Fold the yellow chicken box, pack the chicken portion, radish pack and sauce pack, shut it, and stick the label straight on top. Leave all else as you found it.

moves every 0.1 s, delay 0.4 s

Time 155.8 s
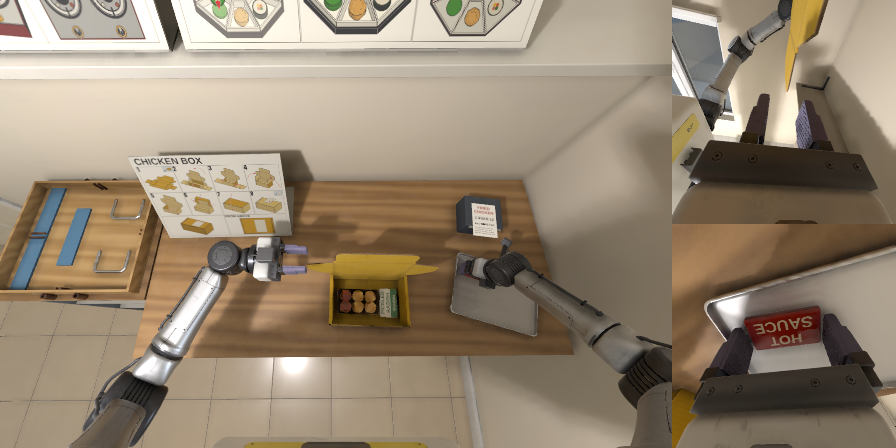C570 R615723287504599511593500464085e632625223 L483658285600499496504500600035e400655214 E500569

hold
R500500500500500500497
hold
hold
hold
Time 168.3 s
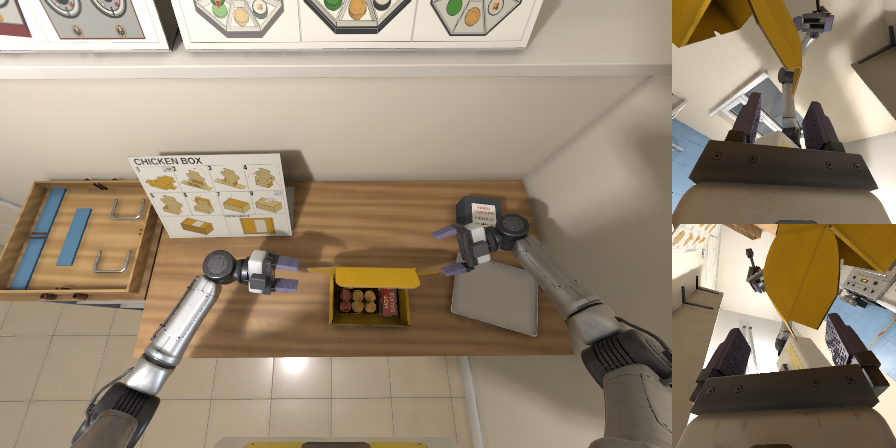C570 R567674292405519475531554422094e624631230 L472672279599510486517429569062e396653212 E500569

L530501523493507506500
L538500510
L528501501
L510500500
hold
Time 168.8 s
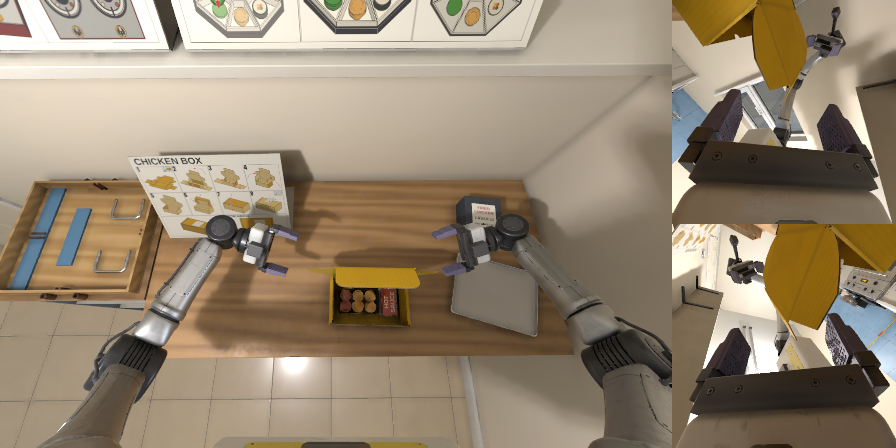C569 R567674292405519475531554422094e624631230 L478674295593520469537446576094e402650235 E500569

hold
hold
hold
R492500499 L506500498
R486500497 L511500495
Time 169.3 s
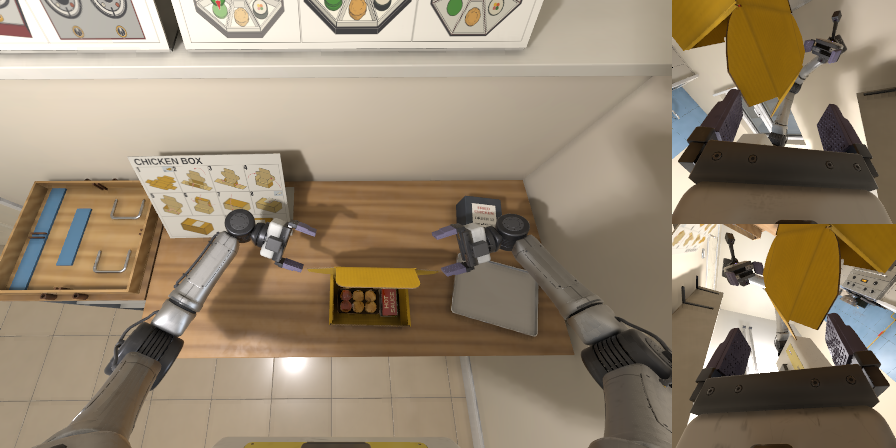C570 R567674292405519475531554422094e624631230 L483674295593520469537446576094e406652236 E500569

R489501494 L509501492
R497501492 L504501491499499500500
R497501490499500500500 L503501489
R496502488497500500500 L504502488497500499500
R494504488493500501500 L506504488493500499500
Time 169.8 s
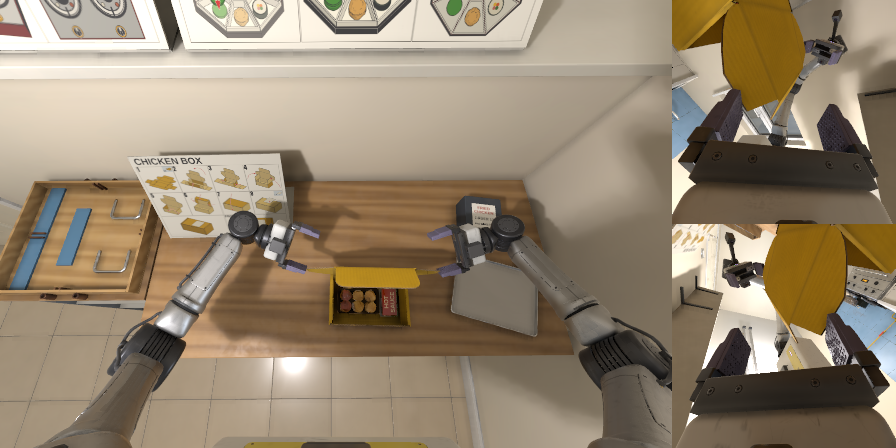C570 R564674290405519475532554422094e624632229 L485674293593520469537446576094e406652235 E500569

R493505488488501501500 L507506488488499500500
R490507488485501501500 L510507487485499500500
R488508488484501501500 L512508487484499500500
R485508488485501501500 L514508487485499500500
R483507489487501501500 L517507488488499499500
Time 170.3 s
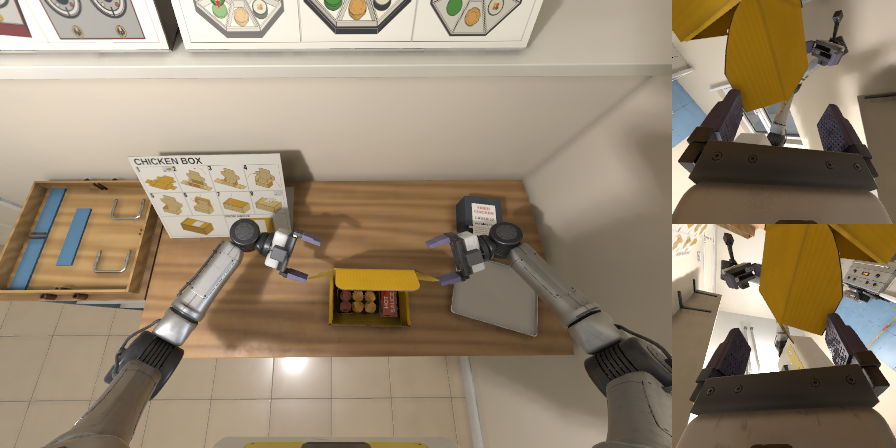C570 R563676285405517473532545417094e625632226 L486676287593517467537455581094e406653232 E500569

R480504490 L520504489493499499500
R478502491498500500500 L521502491
R478501493 L522501493
R478501496 L522501495500500500500
R481500499 L520500498
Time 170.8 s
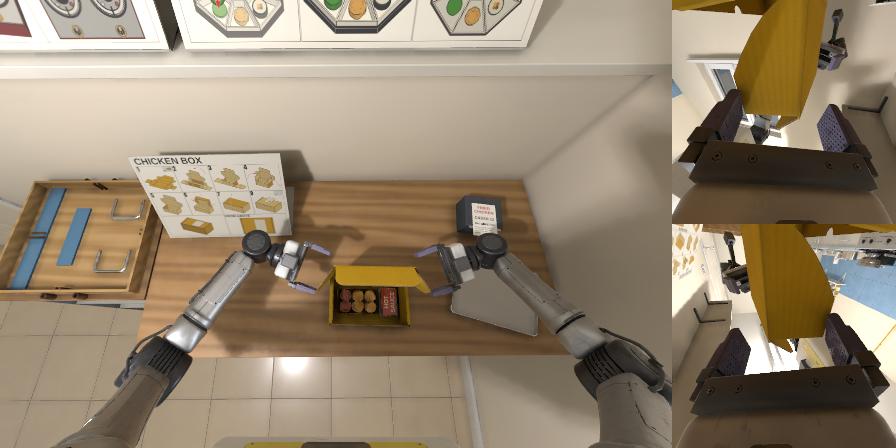C570 R554679278405509470531525408094e622635225 L495679280593509464537476590094e410656229 E500569

R484500501500501500478e496502504 L516500500500500500478
R491500501 L508500500
R498500499499500500500 L502499499499499500500
R501500498 L499499498
R502499498 L498500498
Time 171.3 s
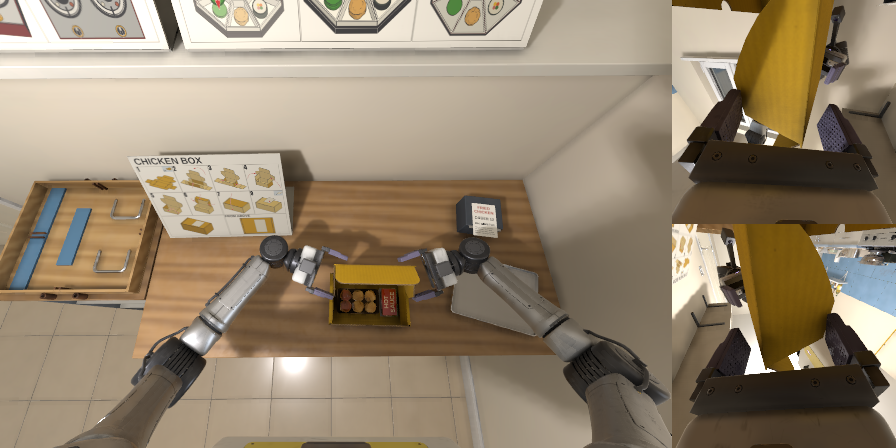C570 R544679277405509470531524408094e619638225 L505680278593509464537476590094e416658229 E500569

R502499498 L499500499499500500500
R501500497 L499500498500500500500
R500502494505500500500 L499501493505500500500
R500503489511500500500 L499503489511500499500
R500505486515501500500 L500506486516500499500
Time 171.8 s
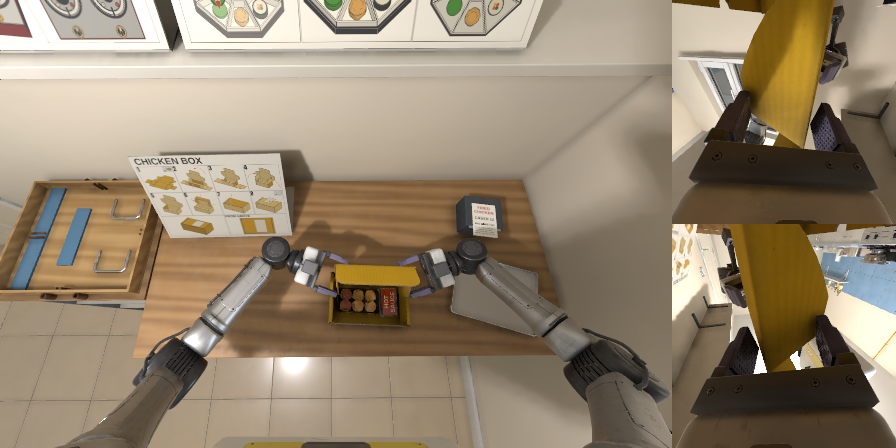C570 R544679276405509470531523408072e620637225 L504680278593509464537477590072e416658228 E500569

R500507485517500500500 L500508485518500500500
R499509486519500500500 L500509485518500500500
R499510486519500500500 L500510486518500500500
R500511487517500500500 L501511487518500500500
R500511488516500500500 L501511488517500500500
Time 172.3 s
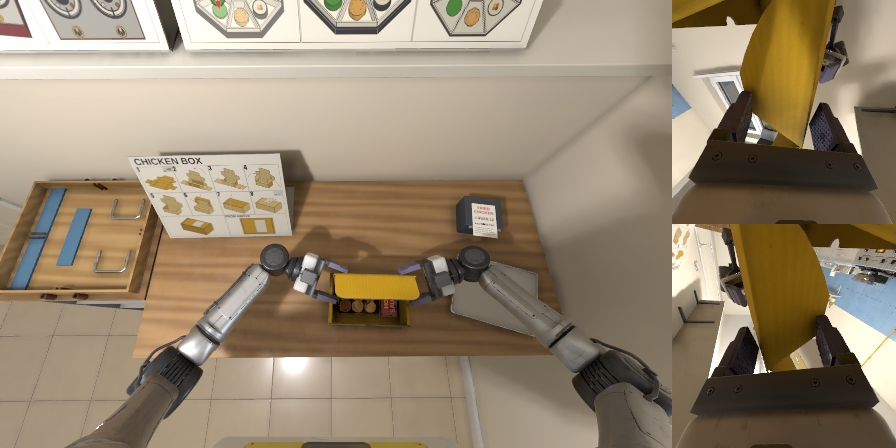C570 R544681271405515472532542415072e622636219 L504682272593515467536458583072e413658223 E500569

R499511490515500500500 L500511490515501500500
R500510492513500499500 L500510491513501500500
R501506495509498497500 L499507494509502503500
R502503497506495494500 L498504497505505506500
R502502499504494493500 L498502500504506507500
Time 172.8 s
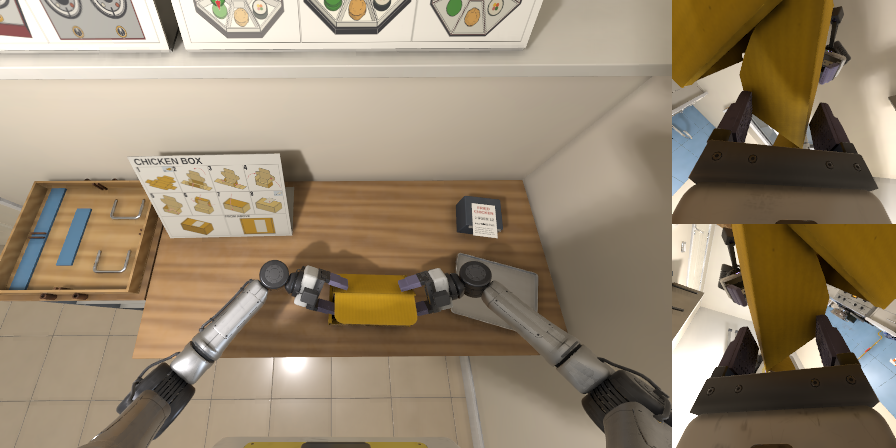C570 R544687264405524479532566432072e623637212 L504687266593525473536434565072e411659215 E500569

R502501500503494493500 L498501500504506507500
R502502498503494493500 L497502498503506507500
R502502498503494492500 L497502498503506507500
R502501499503495492500 L498501499504506507500
R503501499503495493500 L498501499504505508500
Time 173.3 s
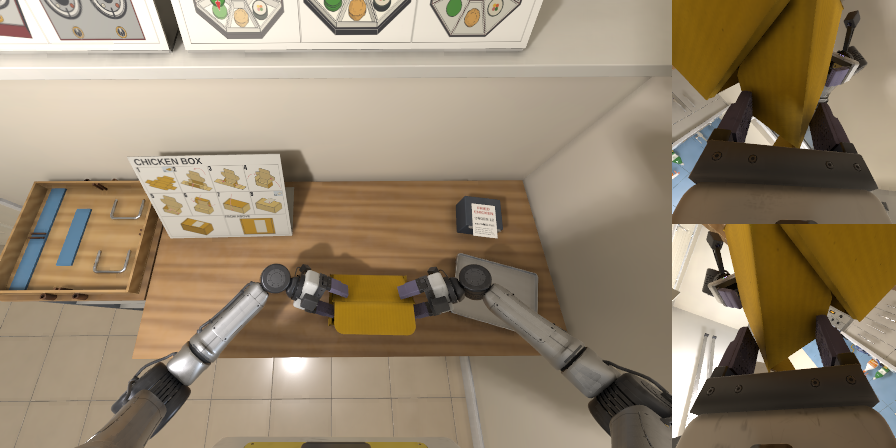C570 R545689262411537474545570444072e625635213 L502690264587538469549430553072e409658218 E500569

R502502498503495493500 L498502498503505508500
R502502498504495492500 L498502498504505507500
R502502499504495492500 L498502499504505507500
R502502499504495492500 L497502499504505508500
R503504498506494490500 L497504498507506510500
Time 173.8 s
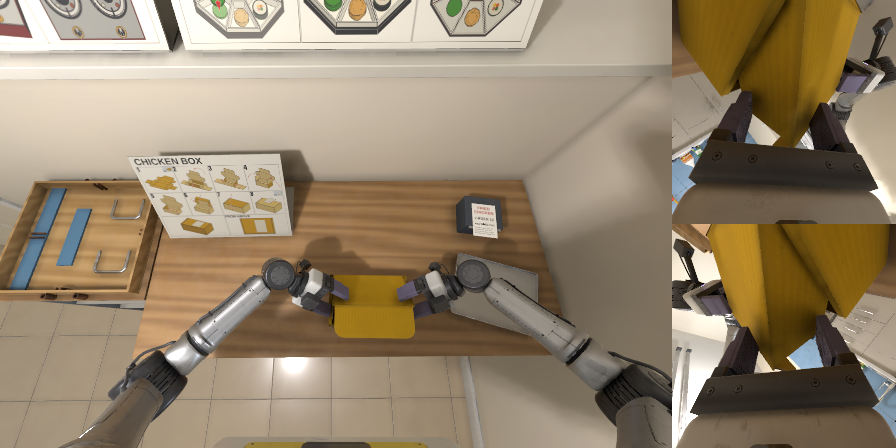C570 R546690262419549469558566452072e627632216 L501690263579550464562435544072e407656223 E500569

R503505497509493489500 L497505497509507511500
R502504497508494490500 L498504497508506510500
R502503497506496491500 L498503498507504509500
R501503498505497492500 L499503498506503508500
R501503498505496492500 L499503498505503507500
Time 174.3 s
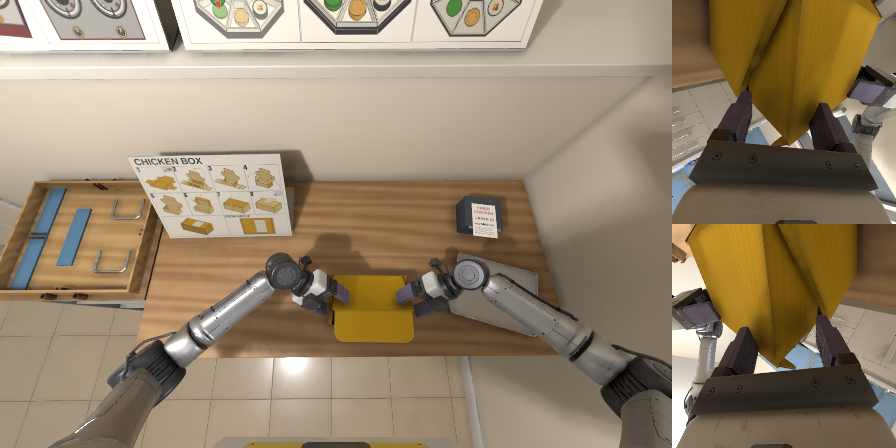C570 R547692261432566467574559466072e628630219 L500692263565566463576442529072e406655228 E500569

R501502498505496492500 L499502498505504507500
R502502499505497492500 L499502499505503508500
R501503498505498493500 L499503498505503508500
R501503498505498493500 L499503498505503507500
R501501499503498496500 L499502499503502504500
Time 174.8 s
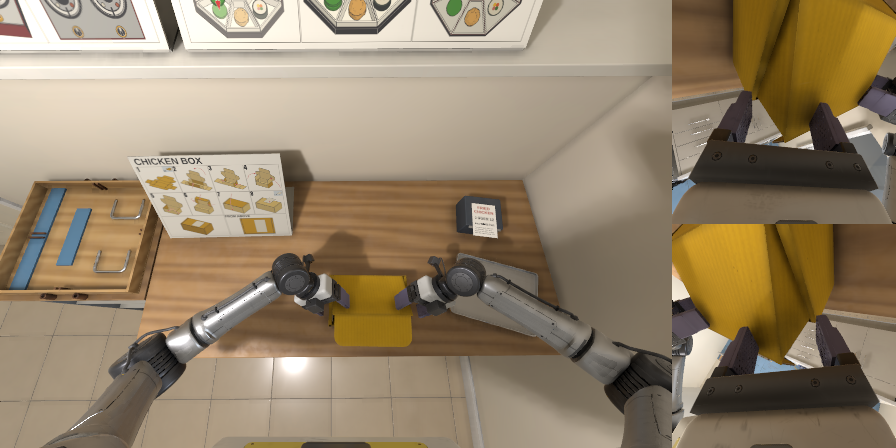C570 R548693260448580470585548479072e629629221 L499693262551580468586452516072e407654232 E500569

hold
hold
hold
R503491510503493499500 L497491509502507500500
R506482520505485498500 L495482519503514499500
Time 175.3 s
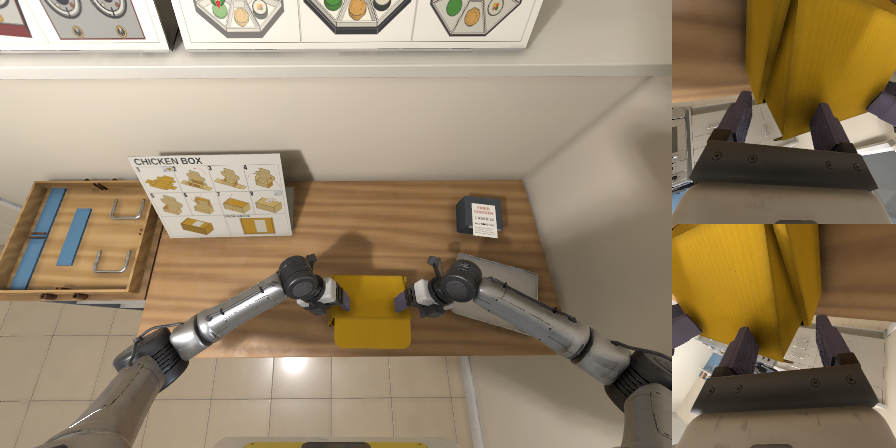C570 R549694260455585474589542483072e629629222 L499694261543585471590458511072e408654233 E500569

R507477526507482498500 L494477527504517498500
R507478523507482499482 L494479525503518498460
R504481515506482499500 L494483520503518499460
R501483510506483499500 L496487520504517498460
R499484506507483499500 L496491519504517498500
R498485503507483498500 L497493518503517498500
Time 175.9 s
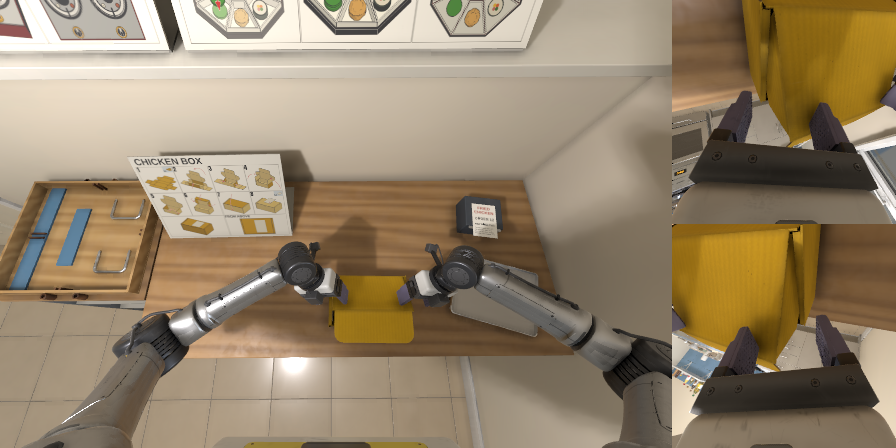C570 R551686268462588472591541506072e629626229 L496687270539586467589456491072e408649245 E500569

R498485503506482498500 L498494518503517499460
R497485503506482499500 L499494518504517498460
R496486502507483499500 L501497516504517498460
R494488500507483499500 L503499515503517498464
R493490499506482499500 L506502513503517499500
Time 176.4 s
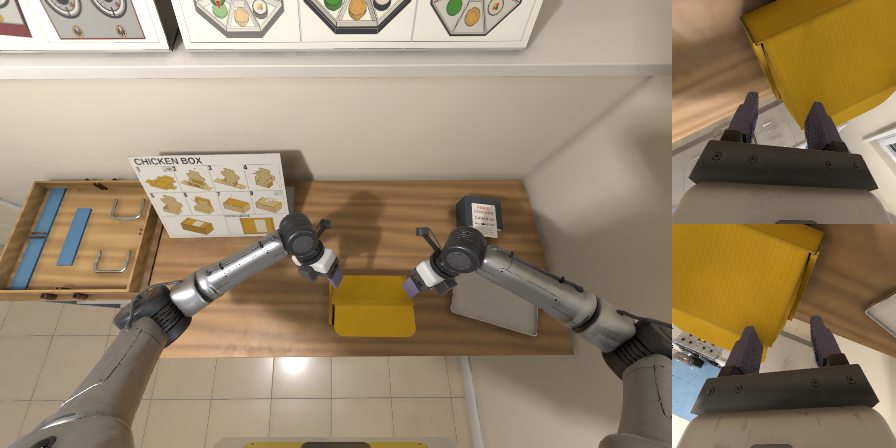C570 R552676272476593473583535543054e628623236 L494681281529587460578455457045e411643257 E500569

R491490499506482498500 L507504511504516499500
R488492496506483498500e492500513 L509505509504516498500
R484494493507483499500e490502513 L510507508504517498500
R482497491507483499500 L512509507504517498500
R481499490506483499500 L513510506504517498500
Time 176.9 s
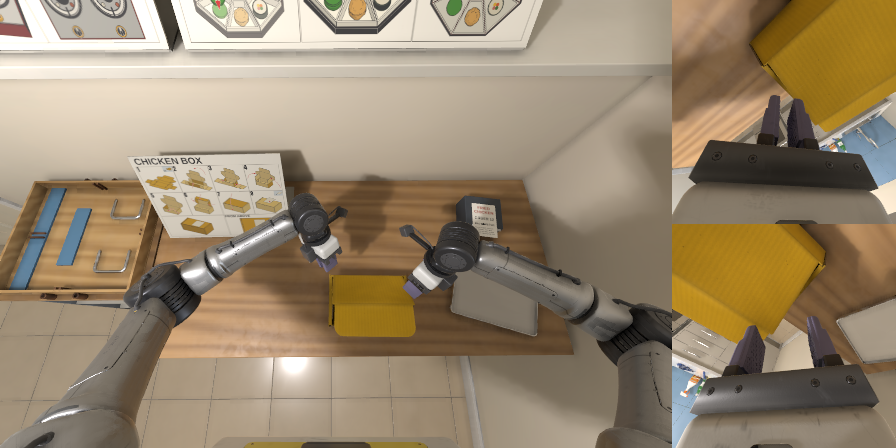C570 R549670272485596477567527570054e626622242 L496680288520589458561456434005e418639265 E500569

R480499490506482499500 L513510506504517498500
R479499490507482498500 L515510507504517498500
R479499489507483498500 L515511507504517499500
R479499489506483499500 L514511505503517499500
R480499490506482499500 L514510505503517498500
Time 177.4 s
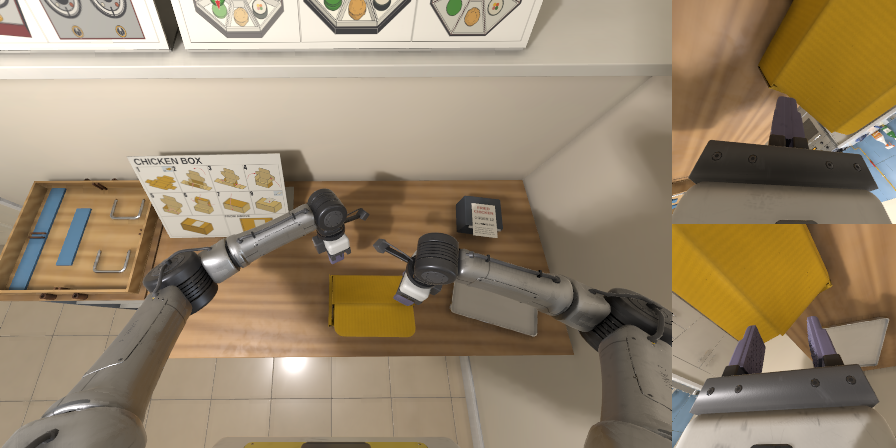C570 R539668268494599487538514592054e619625248 L503685292509591460532459414000e428636271 E500569

R481499491506484499500 L516512504504516498500
R488499494504490499500 L523518499503510499500
L530524494501505499500
L536527490
L534526489
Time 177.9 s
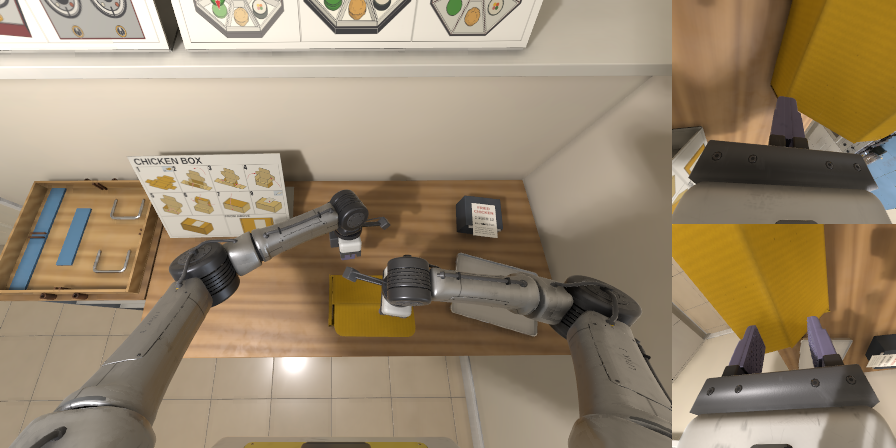C570 R527667263500600499507501600054e609630255 L511692295500594465502465406000e440634274 E500569

L521517492
hold
hold
hold
R499515487 L501505496
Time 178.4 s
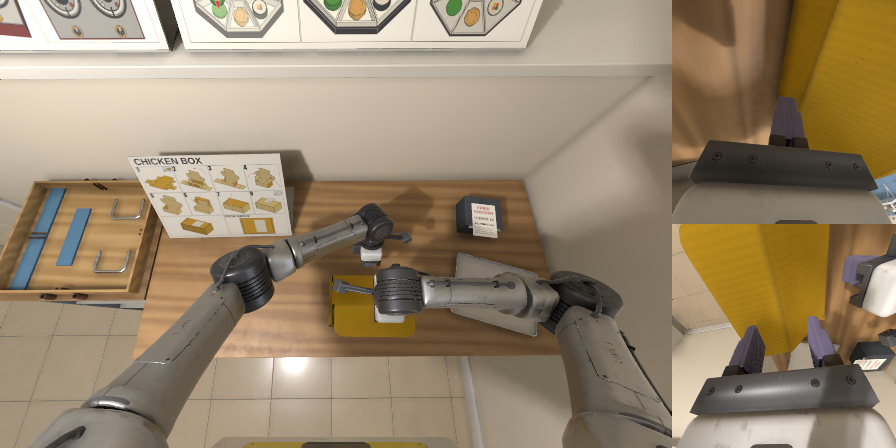C570 R527667262500600500503500600054e607630256 L527704291499594465497465406000e459636269 E500569

R497528477 L500511493
R497525480 L499514490
R499515493 L499512493501501500500
R500513500503500500500 L500506497
R500517498506500500497 L500502498500500500500
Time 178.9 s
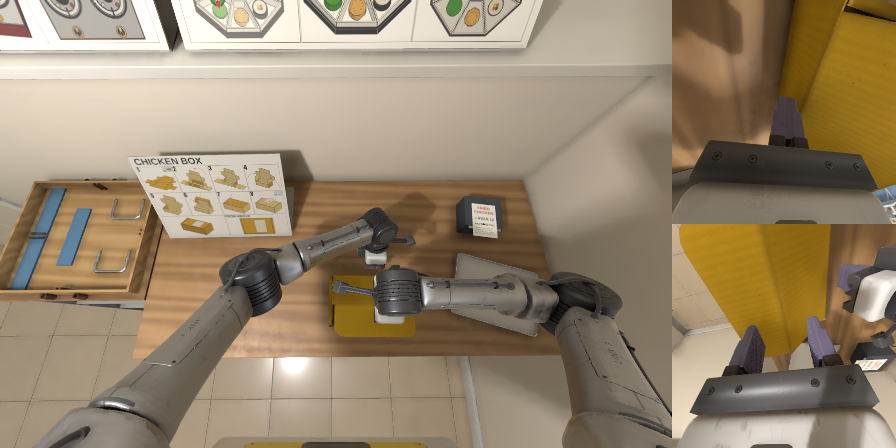C570 R526673257500600500504500600054e607633252 L527706289499594465497465406000e459637268 E500569

R500518497510500500500
R500518500513500500500
R500517504516500500500
R500515506517500500500
R500513506516500500500
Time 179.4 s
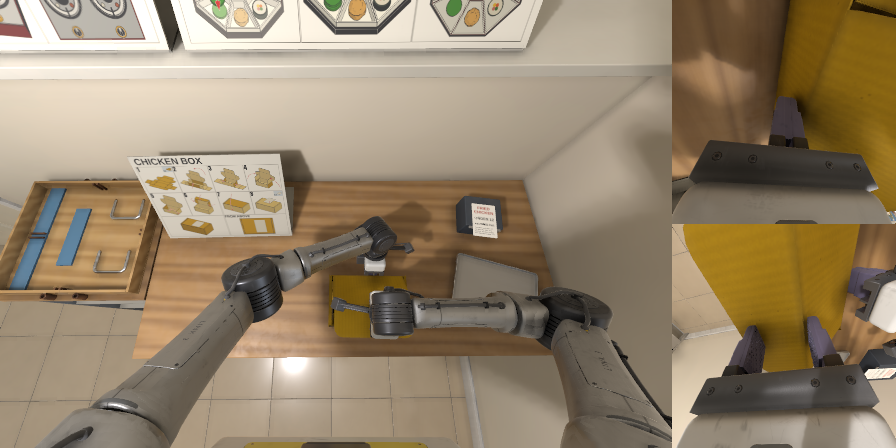C570 R525682255500600508503492600055e607637248 L527710287499594466497466406000e459639267 E500569

R500510507513500499500 L500500500
R500509508
R500508508502501500500
R501506508
R501505506502500500497
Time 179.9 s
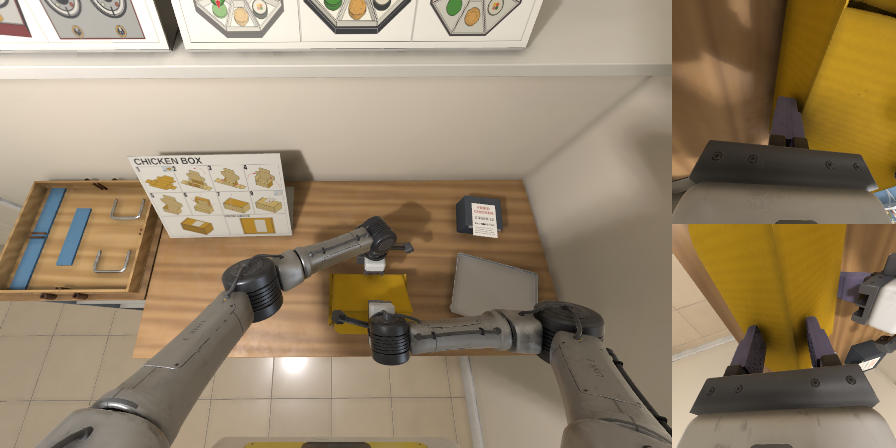C570 R525690257501594535503465594052e606640243 L527710287499594466497466406000e459638267 E500569

R500505503505500500500
R500505500509500499500
R500505498511500499500e497504495
R500506498512500500500e498504495
R501509497511500500500
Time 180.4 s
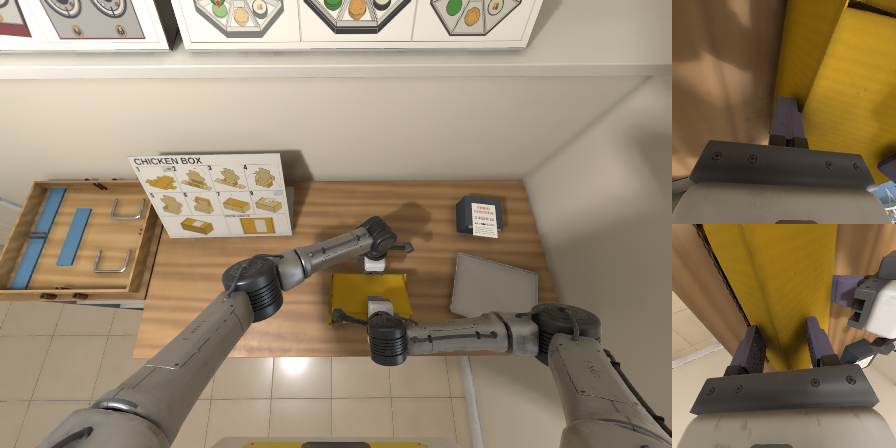C570 R525692259501592538504462592052e606640242 L527710287499594466497466406000e459638267 E500569

R501511496510501499505
R501511496508501499500
R500511495505500500500
R500507496503500500500
hold
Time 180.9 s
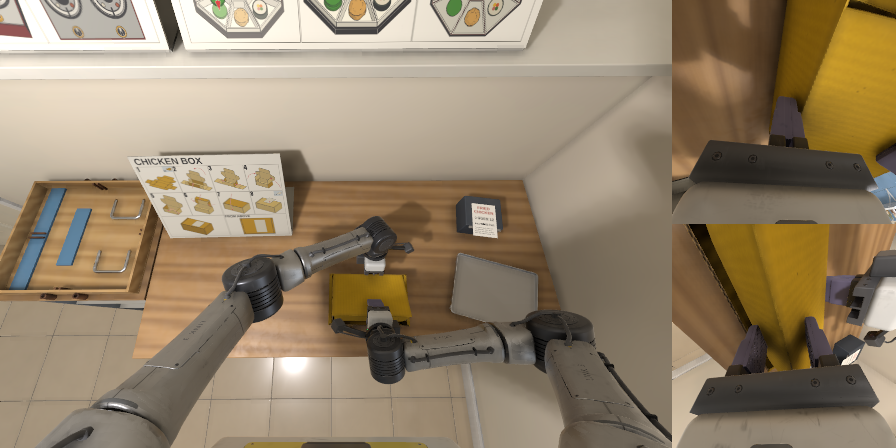C570 R525696258501583555503445583049e605643239 L527710287499594466497466406000e459638267 E500569

hold
hold
hold
hold
R500501499494500500504
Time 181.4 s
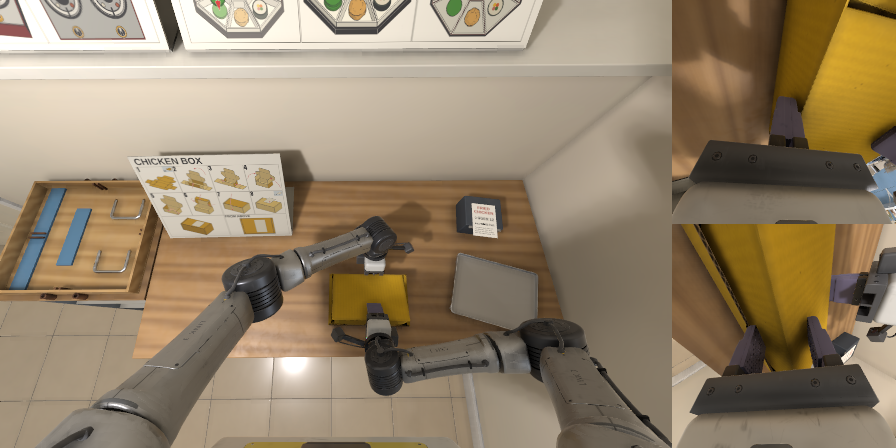C570 R525699256502579562503438579054e604645237 L527710287499594466497466406000e459638267 E500569

R500500498488500500500
R500499498486500501500
R500500498485500501512
R500502495484500500500
R500503492482500500504
R500505492481500501500e501495509
R500507493481500501500e500495510
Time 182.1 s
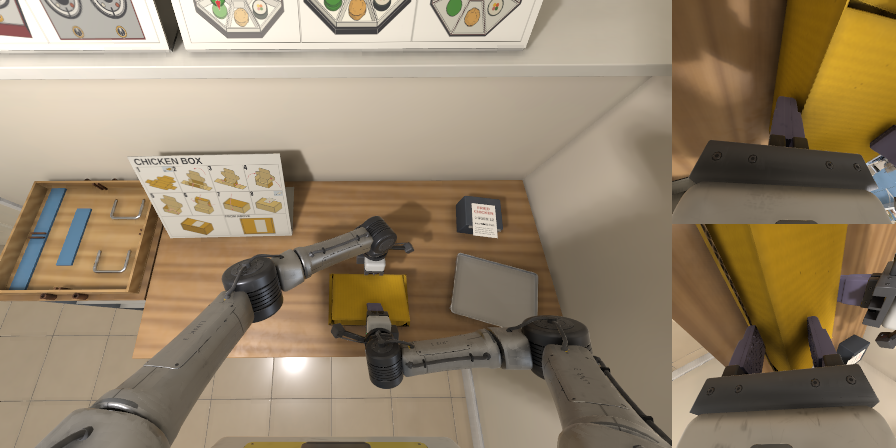C570 R525699255501588548503452588062e605643239 L527710287499594466497466406000e459638267 E500569

R500507495481500500500
R500507496481500500500
R500507498485500501500
R500507499489500500500
R500506499
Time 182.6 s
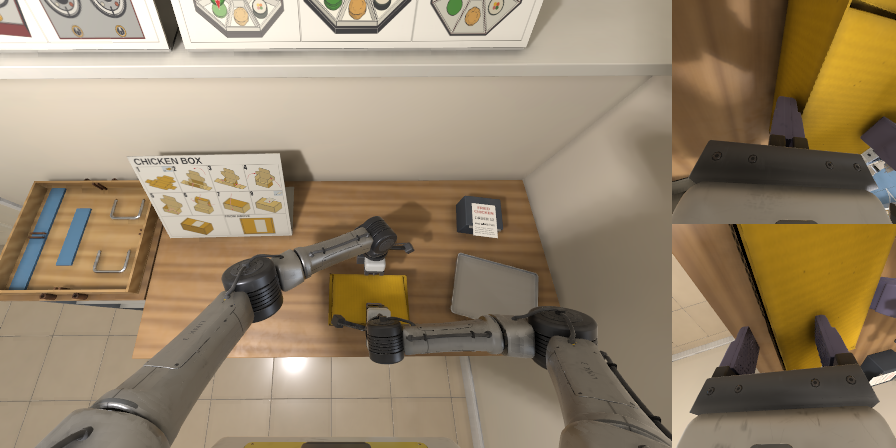C570 R525701252500599513503487599070e605641243 L527709287499594466497466406000e459638267 E500569

R500504499
R500503499
R500503500
hold
hold
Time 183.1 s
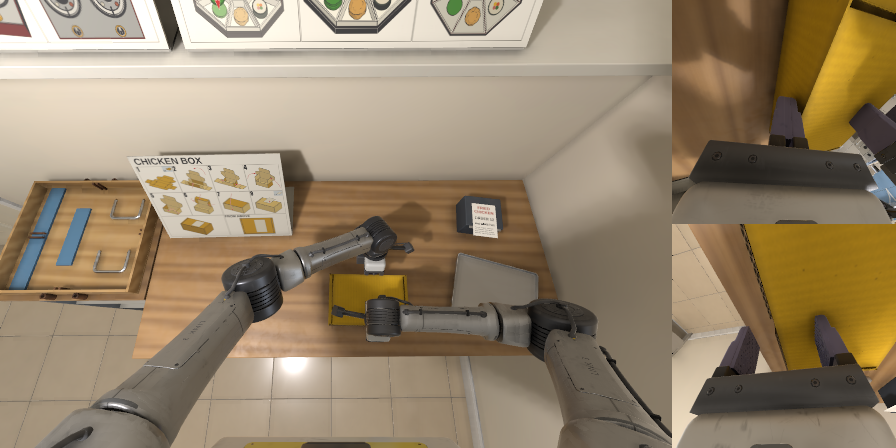C570 R525704251500600497503503600070e605640245 L527709287499594466497466406000e459638267 E500569

R501481500 L498482506
R504463502500500500470 L493463510e482489515
R515467511506501500500 L482458510
R527482518512501499500 L473464504500500500530
R537495521516501499500 L471474496501497501500
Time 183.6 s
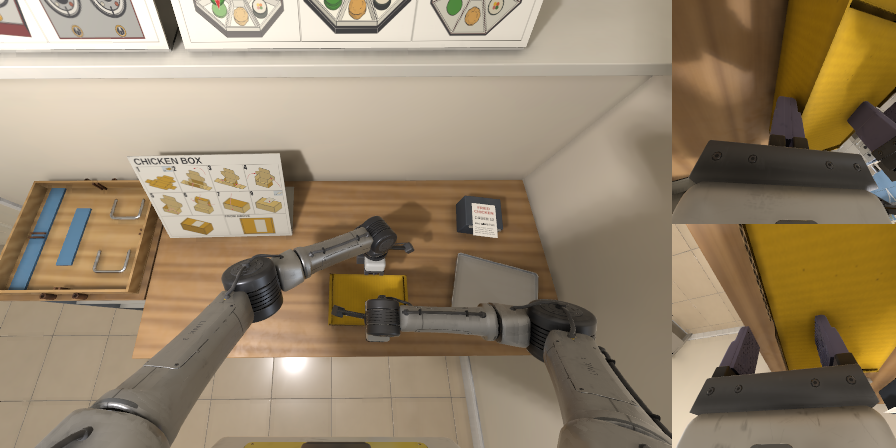C570 R525704251500600497503503600070e605640245 L527709287499594466497466406000e458638268 E500569

R542501525518501499500 L475481493502493501500
R544503526518502498500 L481488491504489502500
R543503526518502498500 L486494490505486503500
R543503526519501498500e526479484 L488497490506484503500
R544502526519501498500 L489498490507484502500
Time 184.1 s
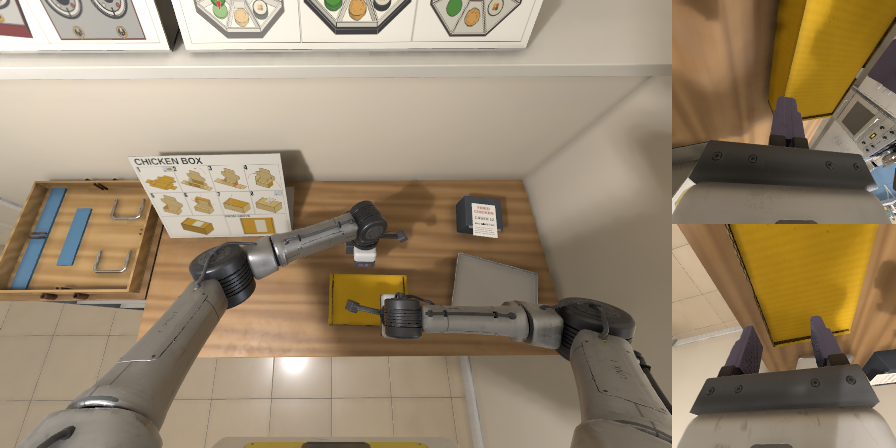C570 R538693259501599515505485599052e619630242 L515690290499595468500468405001e440636272 E500569

R543502526518502499500 L488499489507484502500
R544502525518502499500 L488499488506484503500
R544502525519501498500 L488499488506484503500
R543502525519501498500 L489498488507485503500
R543501526519502499500 L488498488507485503500
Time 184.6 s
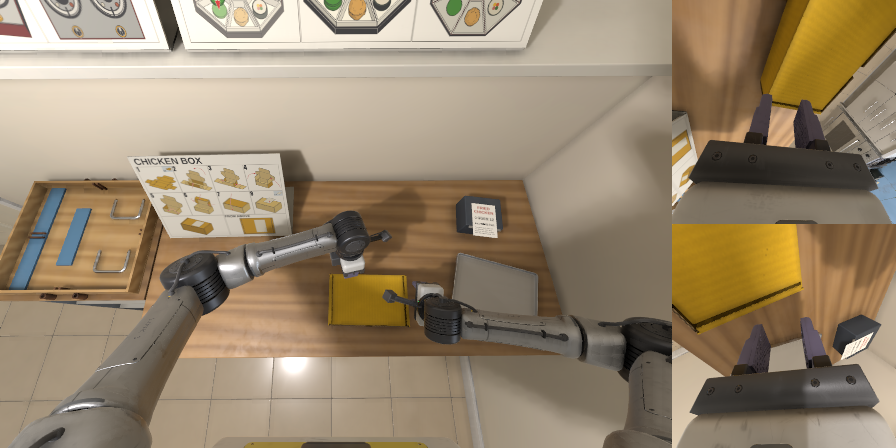C570 R562694273505588547506452588040e633619232 L508687285503598479527479406030e428639268 E500569

R543501525518502499500e507492491 L487499489506484503500
R543501525518501498500e504495493 L488499489506484502500
R543501525519501498500e502499494 L489498489506486502500
R543501524519502498500 L493499493504491502500
R543500524519502499500
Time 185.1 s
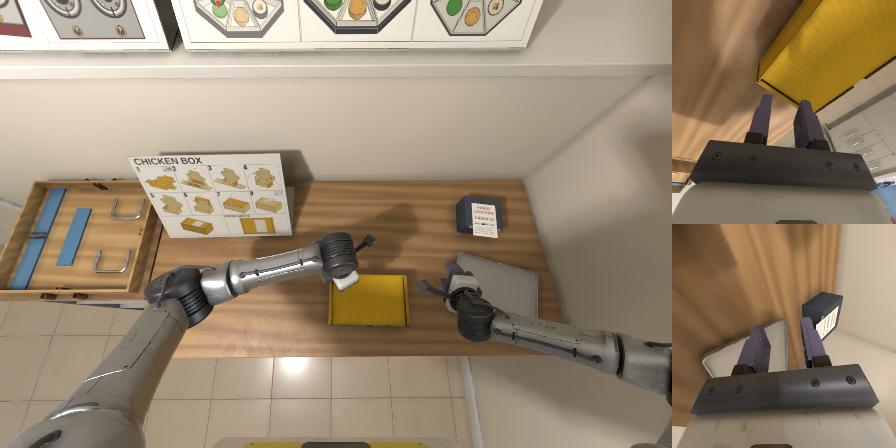C570 R588695288510564576507423564040e639613224 L500686278502600494557494418030e420643261 E500569

R543500525518501499500
R540500522517501499500 L500499500
R525500513511501499500
L500500500
hold
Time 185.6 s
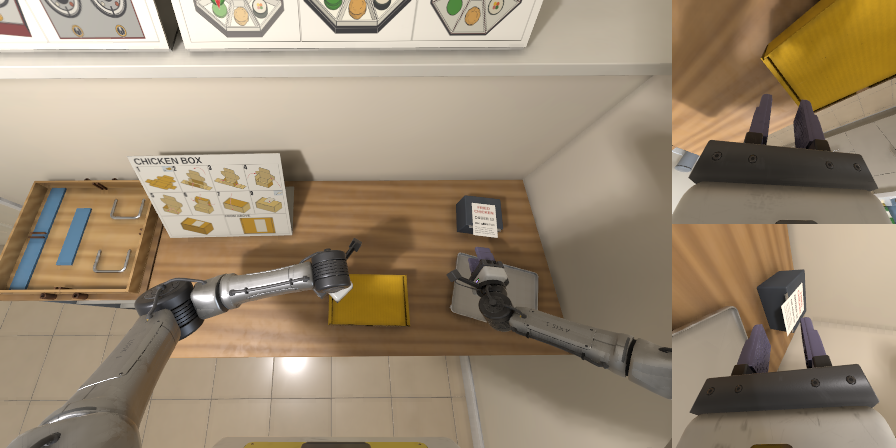C570 R612696301513534593505406533040e638615221 L497686275500600500568500427030e418645258 E500569

hold
R502515510
R504528521500499500500
R502527524e479522519
R503518522
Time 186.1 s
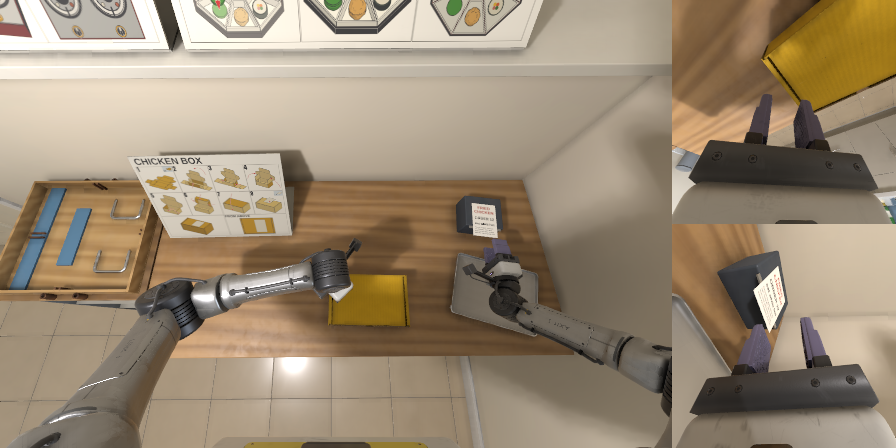C570 R618695304514525596504403524040e637617222 L497686275500600500568500427030e418645258 E500569

R504510520
R502504517
R501501510
hold
hold
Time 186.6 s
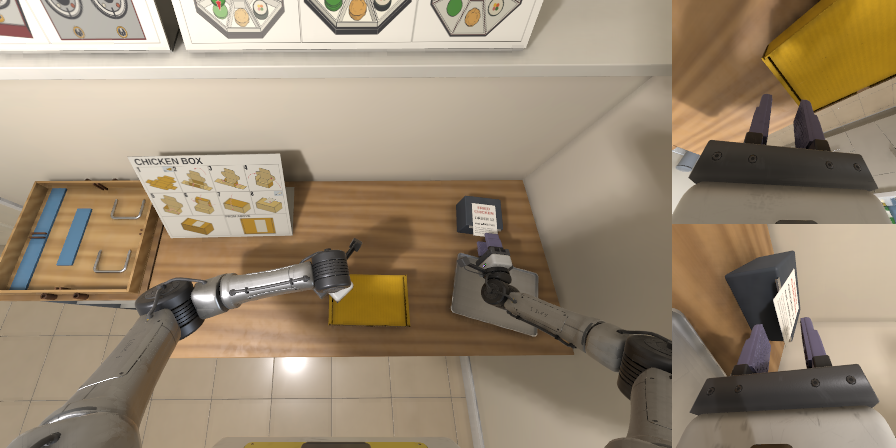C570 R620706315513524596504403524040e628626230 L497686275500600500568500427030e418645258 E500569

R500500500500500500460
hold
hold
hold
hold
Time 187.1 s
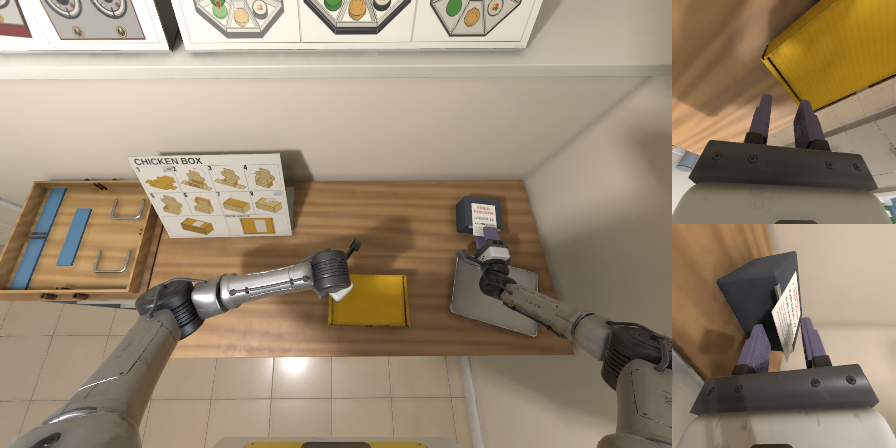C570 R621707318513524596504403524040e627627231 L497686275500600500568500427030e418645258 E500569

hold
hold
hold
hold
hold
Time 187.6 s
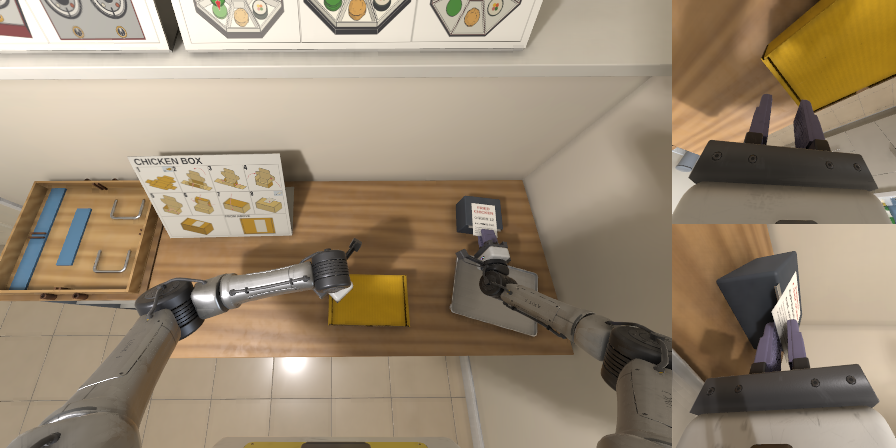C570 R621707318513524596504403524004e627627231 L497686275500600500568500427030e418645258 E500569

hold
hold
hold
hold
hold
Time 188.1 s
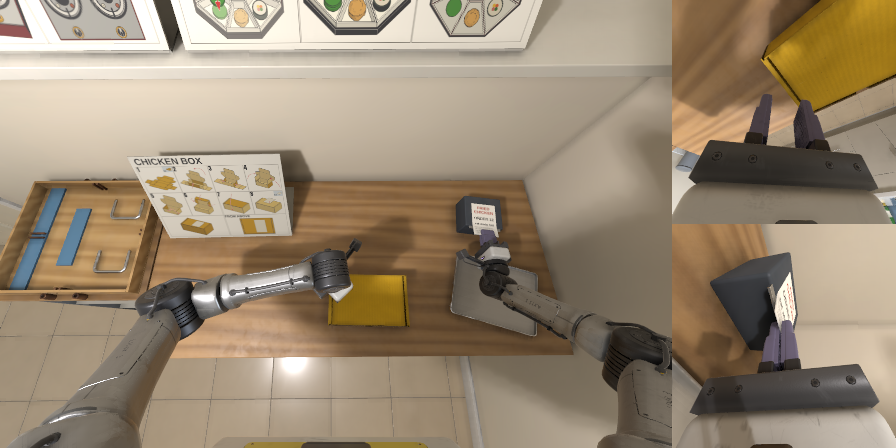C570 R621705318514522597503402521000e627627231 L497686275500600500568500427030e418645258 E500569

hold
R499501498
R499495497
R499487496
R500483495
R500481491
R498481484
R497482472
R495482465
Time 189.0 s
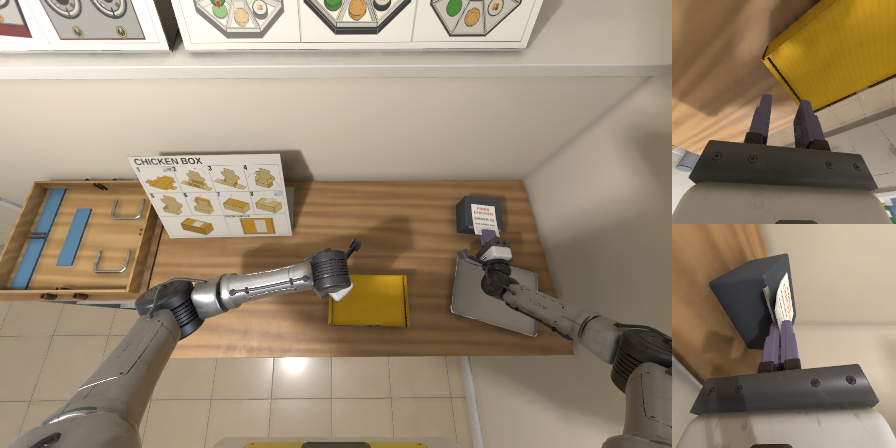C570 R620701317514524596504403524000e631622229 L497686275500600500568500427030e418645258 E500569

R489483462e515481484
R482485462
R474490468500499500500
R466496475500498500500
R460499480501498500500
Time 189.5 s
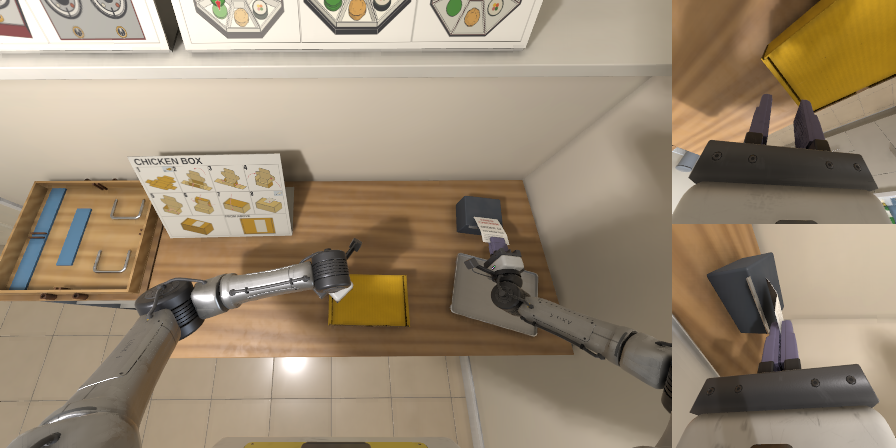C570 R618692304514525596504403524000e640613220 L497686275500600500568500427030e418645258 E500569

R456500481501498500500
R454500482
R454500482500498500500e488519503
R454500482
R454500482500498500500
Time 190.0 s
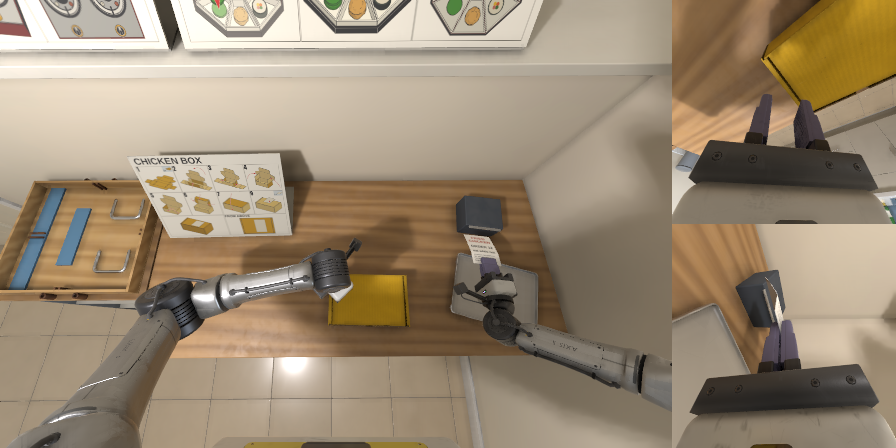C570 R598688288511525596503403524000e639614217 L497686275500600500568500427030e418645258 E500569

R454501481
R454501481501498500500
R454500482e479525501
R454500482500498500500e477525502
R454500482e475525499
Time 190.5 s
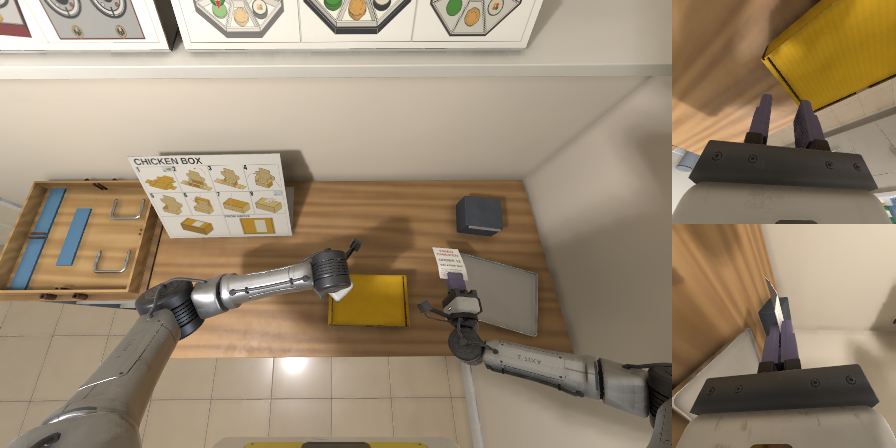C570 R573688278509525596502403525000e632626217 L497686275500600500568500427030e418645258 E500569

R455500481500499501500e473526497
R455501481500498501500e471526497
R455500481500498500500e469525496
R454500481500498500500e467524495
R457500483e468521495
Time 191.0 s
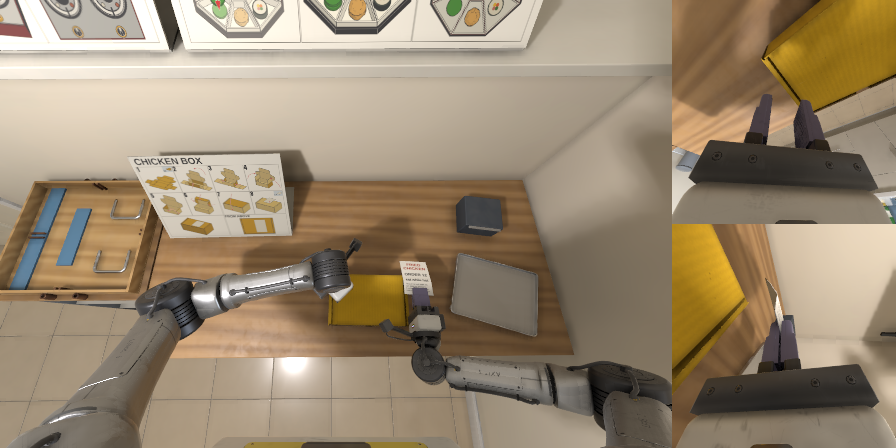C570 R551688270506524597502403524000e619640216 L497686275500600500568500427030e418645258 E500569

R473500489
hold
hold
hold
hold
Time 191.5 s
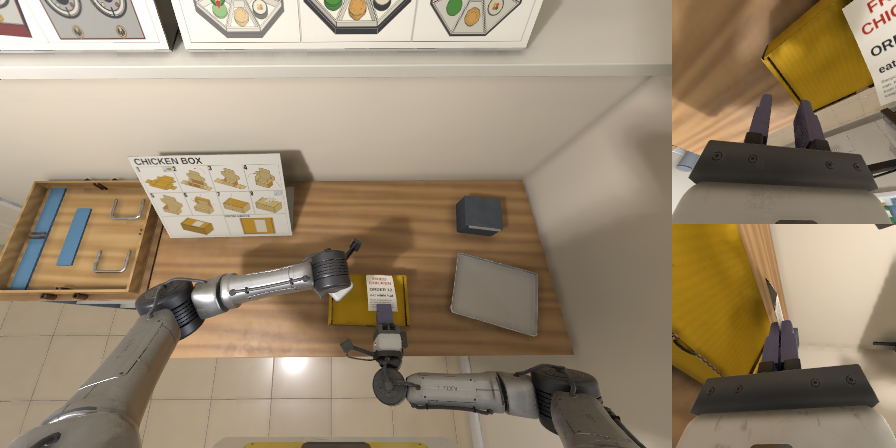C570 R526688260503524597502403524000e603652214 L497686275500600500568500427030e418645258 E500569

hold
R501510500500499500500 L519507501
R501519500500498500500 L539514502
R502519498 L548518501e545506505
R501515496 L545520500500499500500e543504503
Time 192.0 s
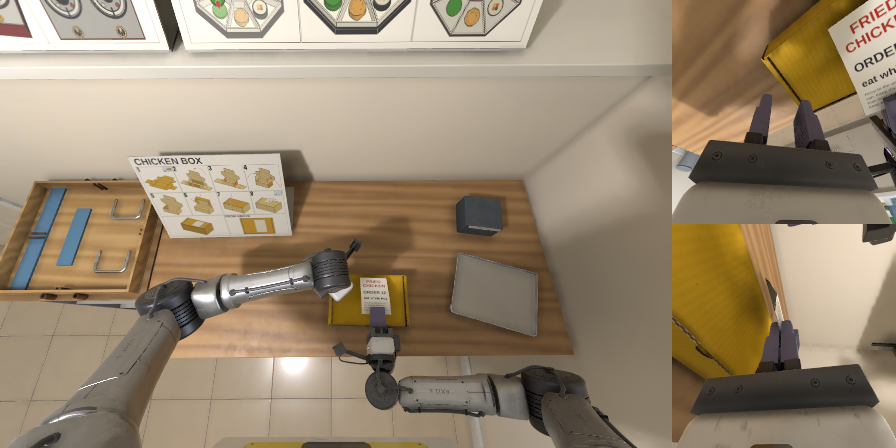C570 R527688260503524597501403524000e603652214 L497686275500600500568500427030e418645258 E500569

R499514496 L542523500
R499513495 L540523499
R500512495 L525514499
R500511496500499500512 L508505500
hold
